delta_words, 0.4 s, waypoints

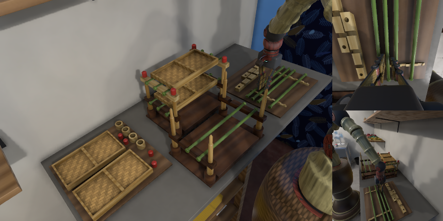R 408 761 981, 1 100 0, 67 0 -74, 18. Base. Camera 811, -7 67 74, 100 10 0

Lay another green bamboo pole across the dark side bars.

R down 16 B500500500
